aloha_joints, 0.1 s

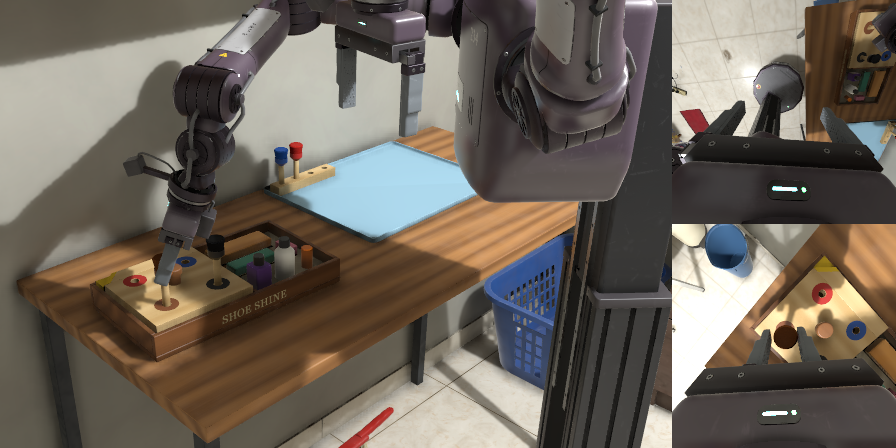R joints 92 14 -106 84 -68 -16 160, 565 -25 119, 35 -1 -94, -2 -100 1, 37. L joints 163 43 -107 136 -74 61 -145, 272 132 418, 0 0 -100, 52 -85 0, 110. Torso joints 762. Base. Camera 366 1067 734, -5 -89 -44, -100 5 1
[2.843, 0.751, -1.861, 2.375, -1.300, 1.062, -2.524, 1.00, 1.602, 0.246, -1.854, 1.465, -1.188, -0.283, 2.798, 0.33, 0.762, 0.000, 0.000, 0.000]

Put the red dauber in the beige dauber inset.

[2.843, 0.751, -1.860, 2.375, -1.300, 1.063, -2.523, 1.00, 1.608, 0.249, -1.849, 1.471, -1.197, -0.279, 2.801, 0.40, 0.762, 0.000, 0.000, 0.000]
